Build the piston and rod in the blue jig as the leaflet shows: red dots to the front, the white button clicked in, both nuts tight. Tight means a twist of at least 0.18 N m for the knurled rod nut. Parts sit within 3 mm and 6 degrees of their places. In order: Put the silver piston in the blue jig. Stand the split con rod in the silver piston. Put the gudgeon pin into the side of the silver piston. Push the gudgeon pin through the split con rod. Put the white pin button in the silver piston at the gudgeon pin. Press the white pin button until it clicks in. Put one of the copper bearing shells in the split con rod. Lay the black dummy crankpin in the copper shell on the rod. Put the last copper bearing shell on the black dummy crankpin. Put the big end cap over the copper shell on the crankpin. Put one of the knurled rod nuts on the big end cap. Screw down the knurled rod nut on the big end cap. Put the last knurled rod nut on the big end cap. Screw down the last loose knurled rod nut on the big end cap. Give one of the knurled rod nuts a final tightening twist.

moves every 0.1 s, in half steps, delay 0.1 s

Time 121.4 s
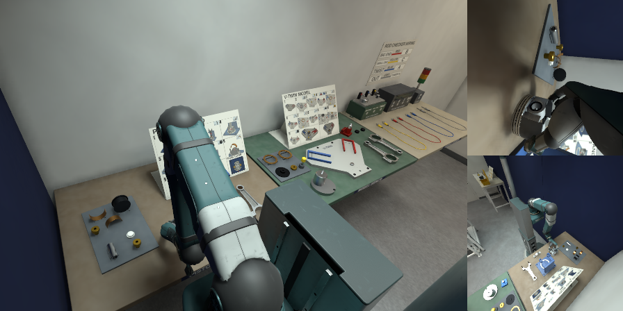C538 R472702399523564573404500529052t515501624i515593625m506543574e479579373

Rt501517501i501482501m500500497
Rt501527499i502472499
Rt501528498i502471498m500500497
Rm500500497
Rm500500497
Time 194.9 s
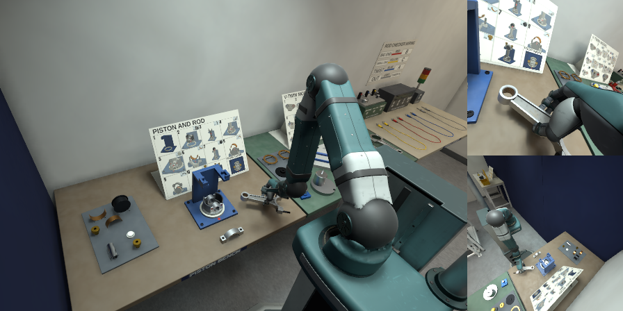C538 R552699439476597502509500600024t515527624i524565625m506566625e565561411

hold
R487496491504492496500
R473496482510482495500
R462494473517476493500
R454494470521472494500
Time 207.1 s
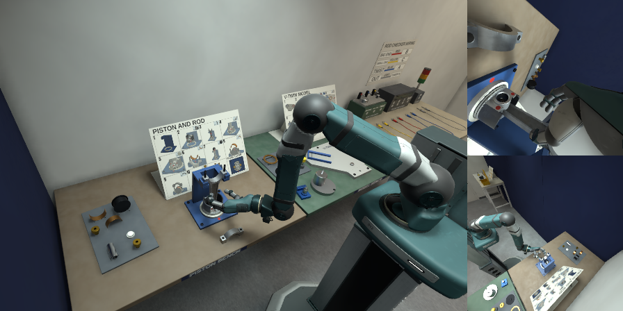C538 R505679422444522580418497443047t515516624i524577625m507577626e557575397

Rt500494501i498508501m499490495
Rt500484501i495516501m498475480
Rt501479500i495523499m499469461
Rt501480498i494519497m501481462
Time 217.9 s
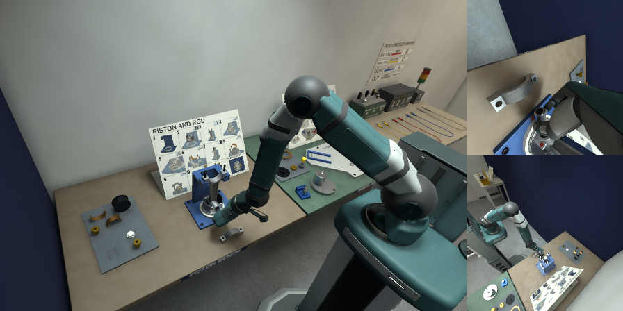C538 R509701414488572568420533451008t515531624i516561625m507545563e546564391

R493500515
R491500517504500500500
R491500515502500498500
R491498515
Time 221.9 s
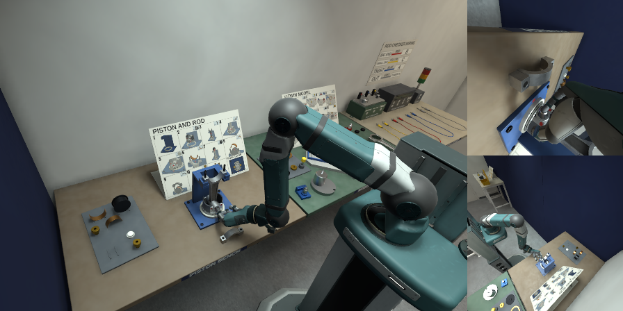C538 R511700422467545583412518455020t515522624i515571625m507543574e542580398

R488500521500504500500
R491500517i500501500
R491500511
R496500506
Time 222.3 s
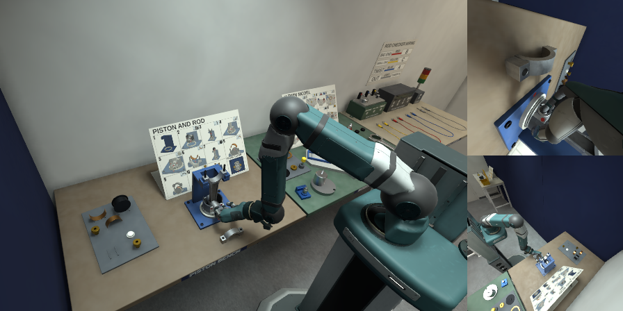C538 R509700426469545584412518457020t515522624i515571625m507543574e543579400

hold
hold
R516500477500496500500t500497500i500504500
R524498452498494500500
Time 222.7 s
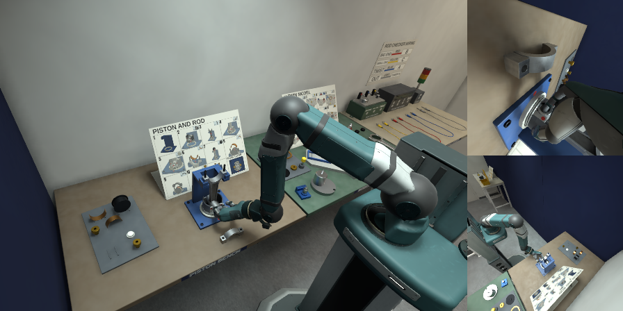C538 R509700425468545584412518456021t515522624i515572625m507543574e543579399

R495488441488494501500
R452480446476496500500i499500500
R419478455468500497500i500499500
R403478464466504495500
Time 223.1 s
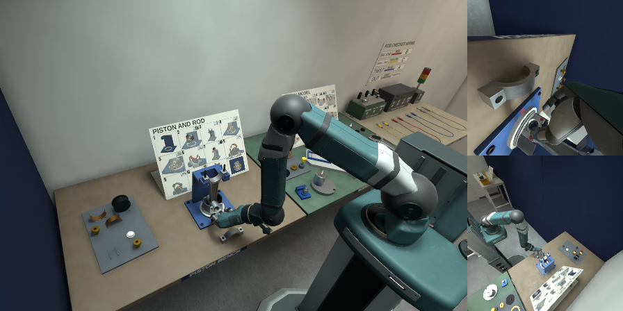C538 R502697414466556575413512452025t515519624i515575625m507543574e542572391

R396478468464508493500
R394482467464510493500
R392486469467512491500
R390490469467514491500
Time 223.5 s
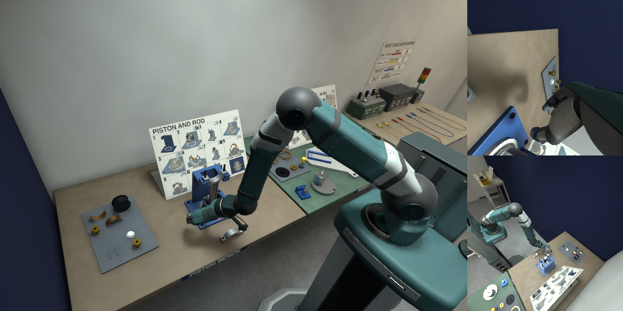C538 R480694408474575561410505456025t515519624i515574625m507543574e542566384

R392492467467516491500
R394494469468518493500
R392494469468520493500
R392494471470520494500
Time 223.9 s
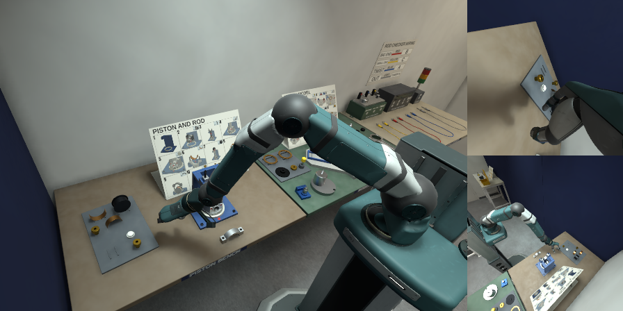C538 R458694402486589544405501468025t515519624i515574625m507543574e539572380

R392492471472522496500
R394494473472524496500
R400500476474522498500
R409508481478520498500
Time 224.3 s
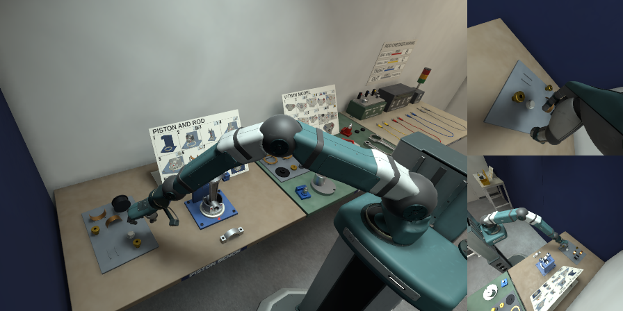C538 R436693396496596527401500484025t515519624i515574625m507543574e533586377

R443526487486512499500
R478542494496506502500
R498532498
hold
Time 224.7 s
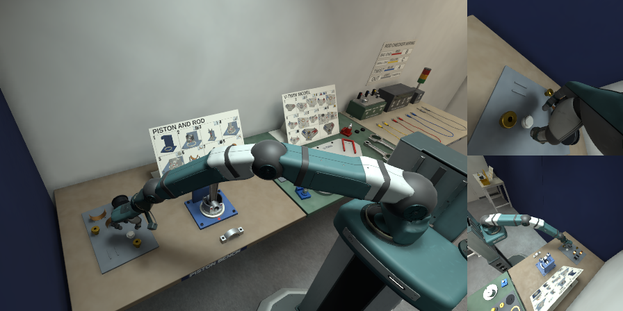C538 R428699394498598521400500490025t515519624i515574625m507543574e531600377

hold
R500516498500500500500
R500528498
R502532498
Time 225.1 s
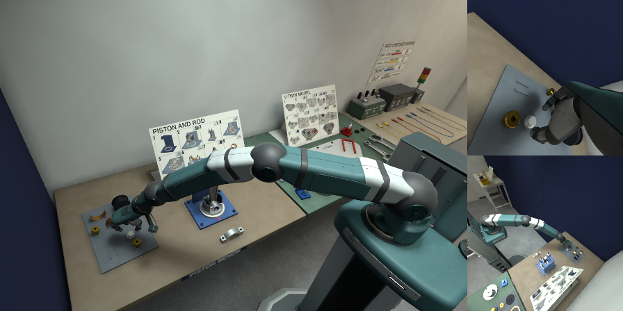C538 R429702394498598521400500490025t515519624i515574625m507543574e531602377

R500524500
R502522500
R500516500
R500510500
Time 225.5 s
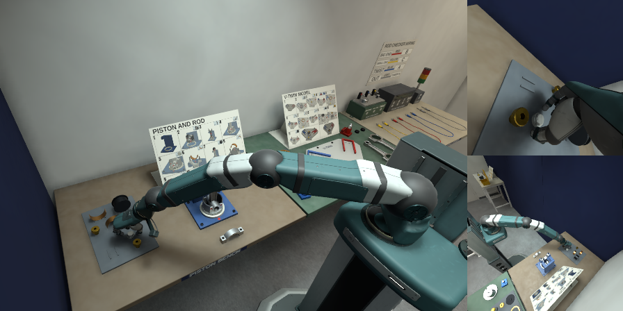C538 R429707394498598521400500490025t515519624i515574625m507543574e531606377

hold
hold
Rt500505500i500495500
hold
Ri500495500
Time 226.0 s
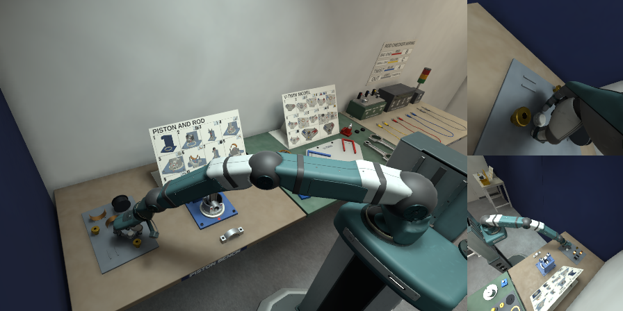C538 R429707394498598521400500490020t515523624i515571625m507543574e531607377

Rt500504500i500495500
Ri500495500
Rt500504500i500494500
Rt500504500i500494500
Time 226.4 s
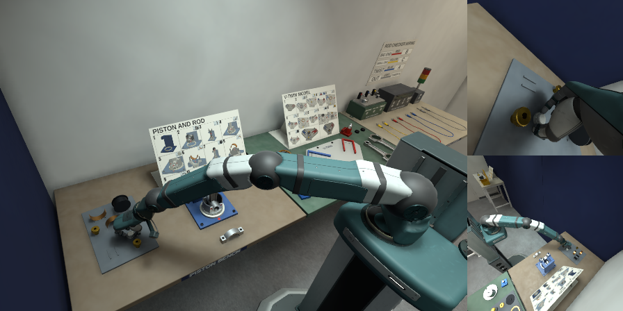C538 R429707394498598521400500490013t515526624i515566626m507543574e531607377

Rt500504500i500496500
Rt501503499i501495498
Rt501506498i502492497m500500498
Rt501510497i502489496m500500497
Ri501490497m500500497
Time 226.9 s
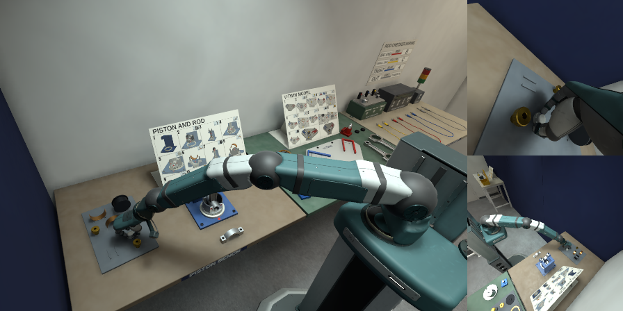C538 R429707394498598521400500490011t515527624i516564625m507543573e531607377

Rm500500497
Ri501491498m500500497
Rm500500497
R500494500
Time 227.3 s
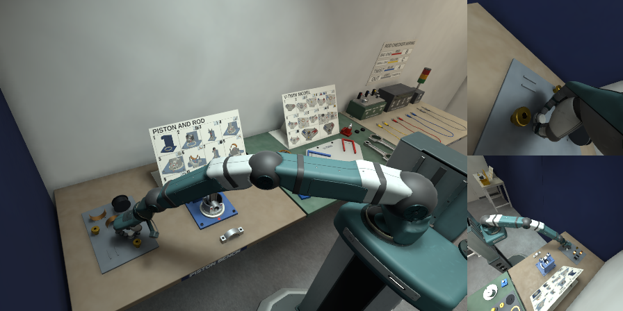C538 R429707394498598521400500490011t515528624i515563625m507543569e531607377

R500480500m500500497
R507468507500502500500
R519460518500504500500t501506499m500500497
R533466537500506500500t500501501i500498500m500501498
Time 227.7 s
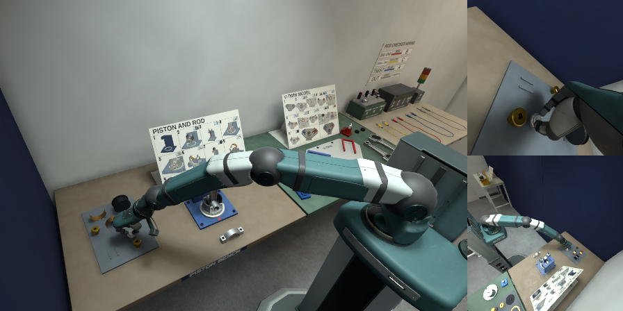C538 R430702395498598521400500491000t516536622i517556623m507543565e531599377

R552482556500510500500t500501500i500498500
R561492565500512500500t499499502i499502502m499500510
R559494563500512498500t499500502i499501502
R544500550500508498500t500501501i500500501
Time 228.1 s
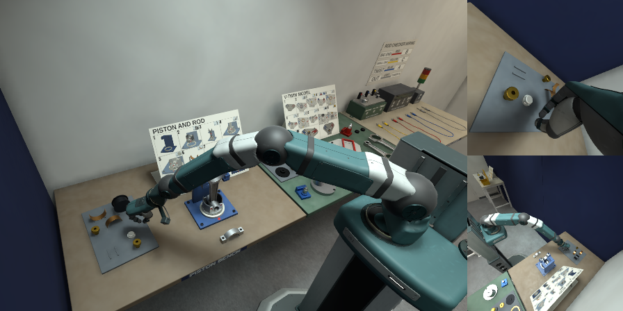C538 R440698406499598521400499498000t515536624i516556625m506543570e534587383

R528516532500506498500t500504500i501496500
R515528517t500505500i501496500
R507532509i500496500
R502522502t500504500
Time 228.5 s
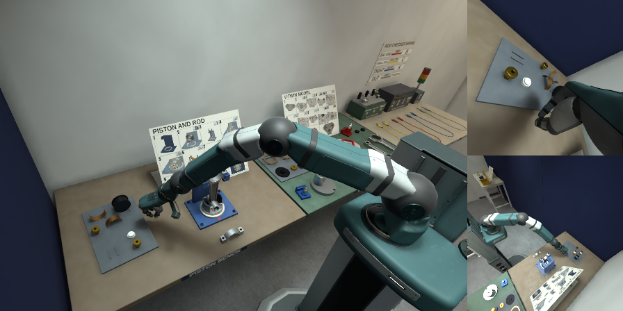C538 R446702412501598521400500502000t515539624i517553626m506544574e535589386

Rt500503499i500496499
R500502500t500508497i501492497m500500498
Rt501512496i502488496m500500497
Rm500500497
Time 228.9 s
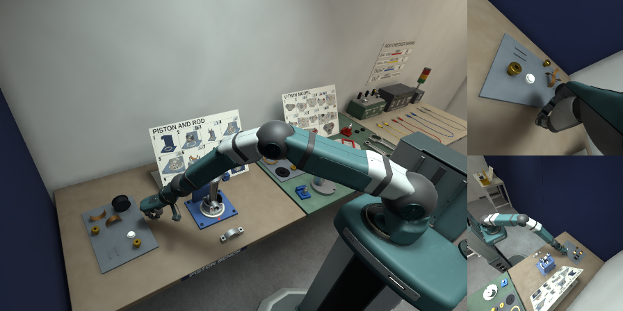C538 R446704412501598521400500502000t515541624i517551625m506544573e535590386

R493490493498504502500t501508497i501492497
R481476482490510503500t500496500i499507501m500500501
R472462474484516505500t500483500i498518501m500500503
R471458468479522506500t500480500i498523501m500500503
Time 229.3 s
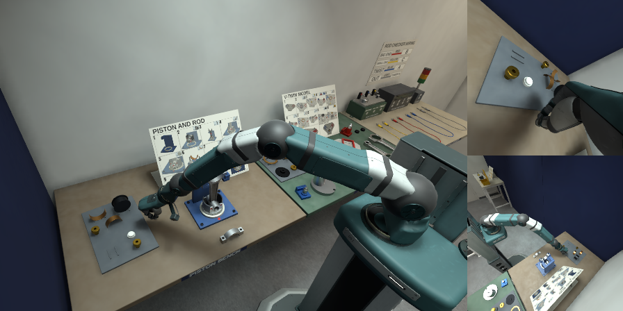C538 R443701410500599516400499507000t515538624i517552626m506544572e535589384

R469460467477526508500i499519500
R472468470477526508500i500510499
R478478474477526506500
R482486478477526506500
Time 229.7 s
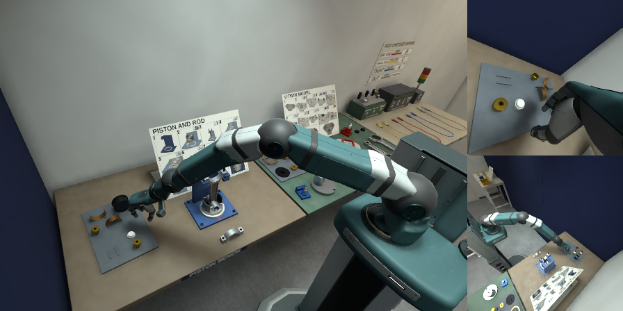C538 R437693403496600500403496525024t515520625i515574626m506544574e534586382

R482490480477528508500
R483496481477528508500
R483502483477526506500
R483508483479524506500
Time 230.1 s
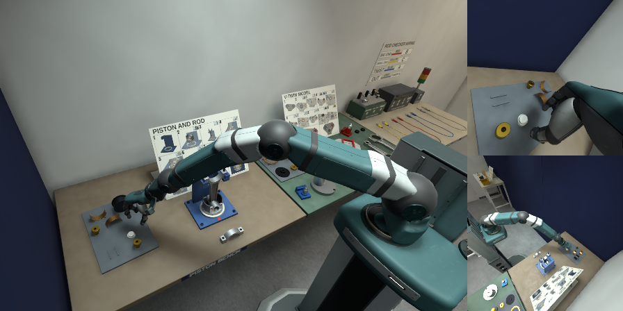C538 R433692398490598485410497544025t515519624i515574626m506544574e534588381

R487520487484518505500
R494536494
R500536498498502502500
R500520500
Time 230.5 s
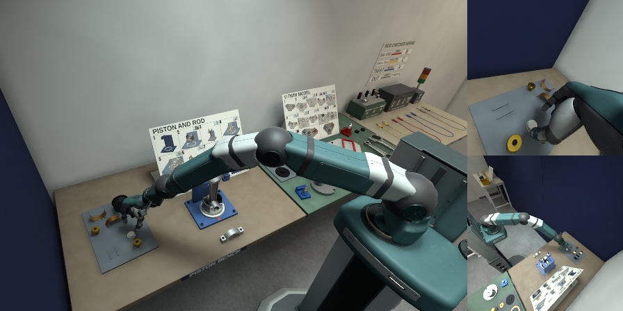C538 R431697395485596477416500554025t515519624i515574626m506544574e532594380

hold
R500500502500500500500
hold
R500500500
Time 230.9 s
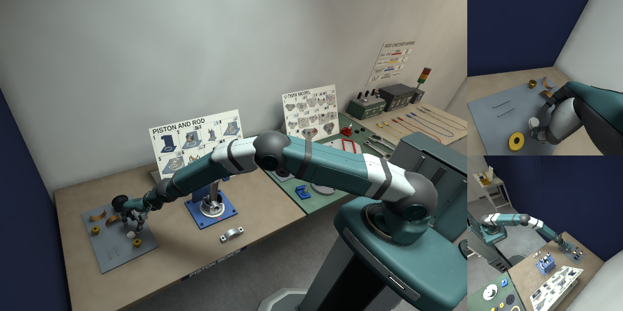C538 R431698396485596477416500554025t515519624i515574626m506544574e532594380

R500494498502496498500
R496484498508488497500
R492478495514480495500
R492478495519474493500
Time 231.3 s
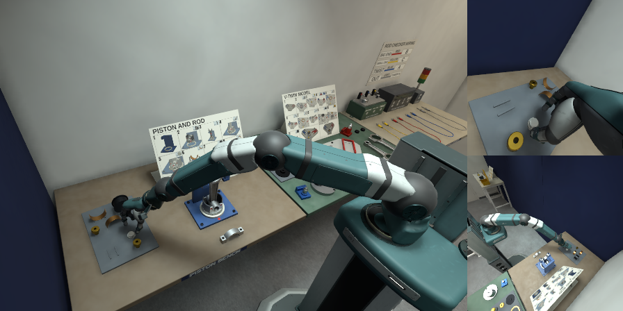C538 R430697395487597480413499549025t515519624i515574626m506544574e532593380

R494484494521472492500
R494488494521470492500
R496496494521470492500
R496500494519472491500
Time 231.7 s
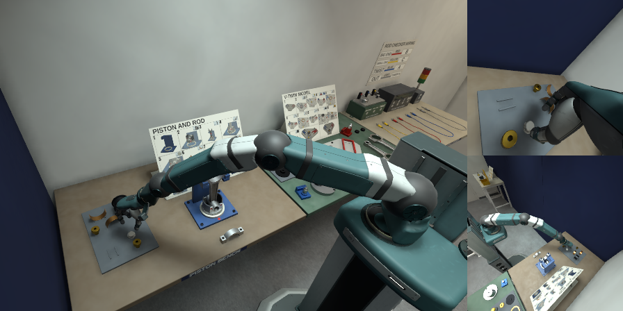C538 R429694395496600493404498529025t515519624i515574626m506544574e532594378

R498512496515480493500
R498530498508490497500
R500536500
R500520500500500500500
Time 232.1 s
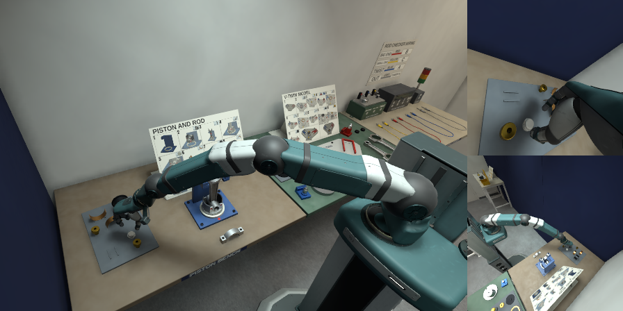C538 R429698394501600502401500517025t515519624i515574626m506544574e531599378

hold
hold
hold
R500514498
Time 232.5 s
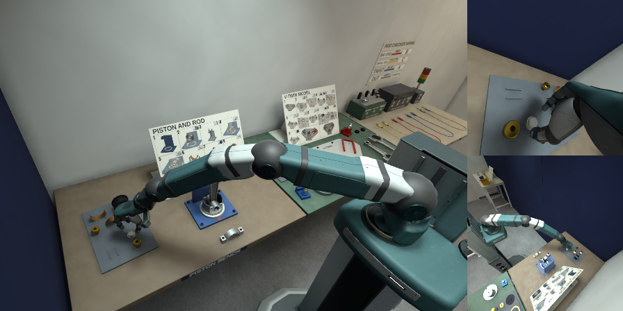C538 R429699394500600501401500517025t515519624i515574626m506544574e531600378

R500526498502498500500
R500530498
R500524500
R502522500
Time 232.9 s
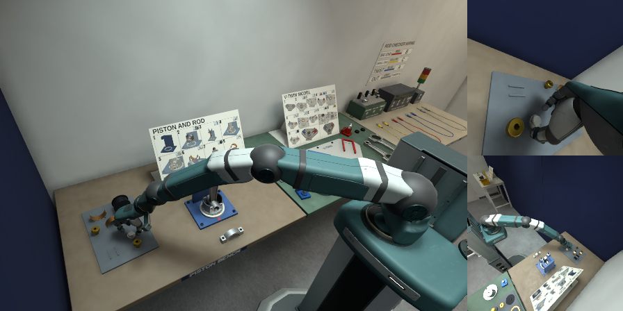C538 R429704394500600502401500516025t515519624i515574626m506544574e531604378

R500516500
R500510500
hold
hold
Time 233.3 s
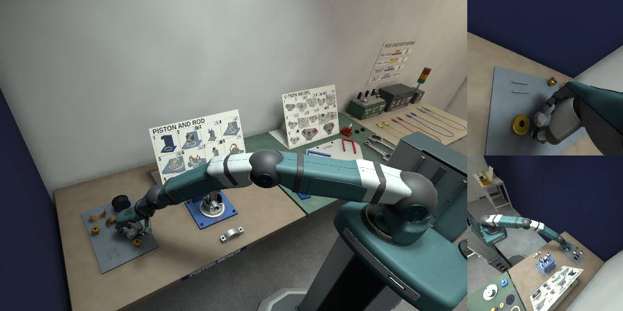C538 R429707394500600502401500516025t515519624i515574626m506544574e531607378

hold
Rt501506500i500494500
hold
Rt500506500i499494500
Rt500505500i500494500
Rt500504500i500494500
